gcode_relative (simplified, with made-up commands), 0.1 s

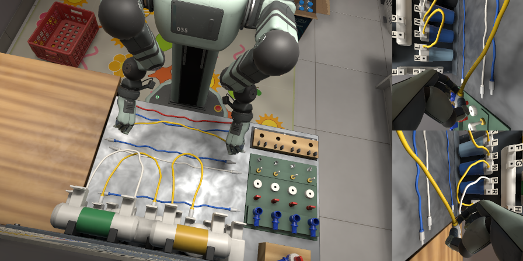R 415 -183 107, 24 -45 -86, 92 40 4, 3, tips 15 28 90, 15 48 91, 6 37 53, -9 36 47. L 416 210 99, 24 45 -86, -91 41 -4, 3, tips 14 -27 90, 15 -48 91, 6 -38 53, -8 -36 47. Base. Camera 755 37 956, -41 3 -91, -16 98 10

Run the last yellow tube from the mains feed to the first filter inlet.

T1 G91 G1 X1.3 Y8.6 Z5.4 A0.5 B0.0 C2.4 S0.3
T2 G91 G1 X2.4 Y1.6 Z4.0 A-0.4 B-0.6 C-2.3 S0.0
